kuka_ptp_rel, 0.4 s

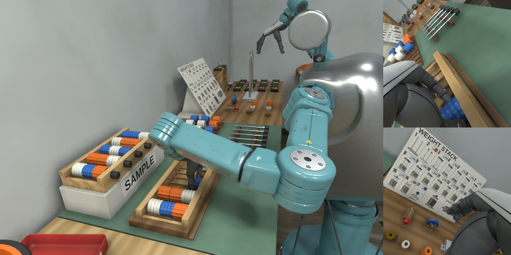R joints 138 60 -56 116 98 -116 57, 440 -282 317, 0 0 -100, 100 0 0, 96, tips 15 -12 123, 21 106 124, 4 106 125. L joints 132 110 -102 107 121 -90 -72, 360 471 41, -1 0 -100, -29 96 0, 17, tips 16 -25 124, 16 -69 125, 6 -45 62. Torso joints 106. Base. Camera -11 939 447, 58 -73 -37, -80 -60 -7

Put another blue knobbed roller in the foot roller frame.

L: PTP_REL {A1 -0.01, A2 0.15, A3 0.10, A4 0.05, A5 0.00, A6 -0.12, A7 -0.04}
L: GRIP(23.5)
L: SET_thumb({thumb_x -2.7, thumb_y 24.8, thumb_z 5.4})
L: SET_index({index_x -3.0, index_y -24.5, index_z 6.5})
